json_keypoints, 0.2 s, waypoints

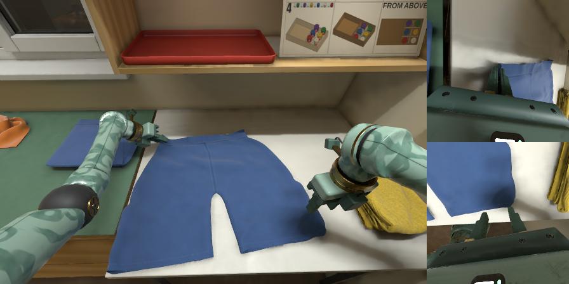R 368 -262 892, 1 -1 -100, 20 -98 1, 44. L 699 204 785, 42 -53 -74, -13 -84 53, 4. Base. Head 0 46. Camera 169 0 1322, 70 0 -72, 0 -100 0
{"right": {"points": [367.6, -260.9, 1012.0, 362.2, -231.1, 891.6, 374.6, -293.5, 892.4]}, "left": {"points": [648.7, 267.8, 873.8, 697.4, 194.1, 791.7, 700.5, 214.0, 779.1]}, "base": [0.0, 0.0, 0.000], "head": [0.000, 0.800]}

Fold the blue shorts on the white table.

{"right": {"points": [367.1, -261.3, 1012.1, 361.7, -231.5, 891.8, 374.2, -293.8, 892.6]}, "left": {"points": [646.9, 269.2, 874.6, 696.6, 195.5, 792.9, 699.6, 217.0, 779.3]}, "base": [-1.6, 4.6, -0.009]}
